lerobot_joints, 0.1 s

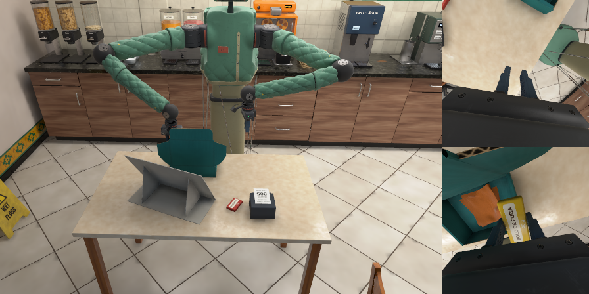R joints 87 62 -121 121 69 -63 71, 580 -328 163, 0 -1 -100, -11 -99 1, 44. L joints 82 42 -103 127 73 -79 6, 561 91 264, 0 0 -100, -99 -15 0, 22. Torso joints 904. Base. Camera 2132 -43 1136, -84 -1 -54, -1 100 1
{"right_j1.pos": 87.2, "right_j2.pos": 61.6, "right_j3.pos": -121.3, "right_j4.pos": 120.9, "right_j5.pos": 69.2, "right_j6.pos": -62.7, "right_j7.pos": 71.3, "right_grip.pos": 40, "left_j1.pos": 81.7, "left_j2.pos": 42.1, "left_j3.pos": -103.4, "left_j4.pos": 126.8, "left_j5.pos": 73.0, "left_j6.pos": -78.7, "left_j7.pos": 5.9, "left_grip.pos": 20, "t1.pos": 904.4, "forward.pos": 0.0, "left.pos": 0.0, "turn_left.pos": 0.0}

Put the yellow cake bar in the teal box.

{"right_j1.pos": 84.7, "right_j2.pos": 55.2, "right_j3.pos": -121.4, "right_j4.pos": 119.3, "right_j5.pos": 67.1, "right_j6.pos": -61.4, "right_j7.pos": 73.9, "right_grip.pos": 36, "left_j1.pos": 81.8, "left_j2.pos": 42.1, "left_j3.pos": -103.4, "left_j4.pos": 127.0, "left_j5.pos": 73.0, "left_j6.pos": -78.8, "left_j7.pos": 6.0, "left_grip.pos": 20, "t1.pos": 903.5, "forward.pos": -0.1, "left.pos": -0.1, "turn_left.pos": 0.0}
